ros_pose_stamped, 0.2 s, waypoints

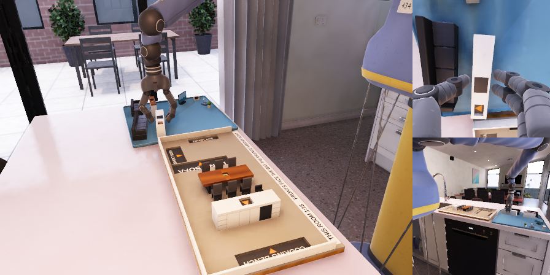R 861 -438 60, -2 0 -100, -99 13 2, 42, tips 0 -33 176, 15 31 178, -15 31 178. Base. Camera 992 678 515, -25 -86 -45, -96 29 -3
pose: {position: {x: 0.8606, y: -0.4376, z: 0.0599}, orientation: {x: 0.659, y: -0.752, z: -0.008, w: 0.008}}
gripper: {position: 0.0417}
thumb: {thumb_x: 0.0000, thumb_y: -0.0330, thumb_z: 0.1762}
index: {index_x: 0.0152, index_y: 0.0311, index_z: 0.1776}
middle: {middle_x: -0.0152, middle_y: 0.0312, middle_z: 0.1778}
base: {forward: 0.0000, left: 0.0000, turn_left: 0.000}

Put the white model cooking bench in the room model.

pose: {position: {x: 0.8601, y: -0.4372, z: 0.0602}, orientation: {x: 0.659, y: -0.752, z: -0.008, w: 0.007}}
gripper: {position: 0.0382}
thumb: {thumb_x: 0.0000, thumb_y: -0.0300, thumb_z: 0.1762}
index: {index_x: 0.0152, index_y: 0.0281, index_z: 0.1777}
middle: {middle_x: -0.0152, middle_y: 0.0272, middle_z: 0.1778}
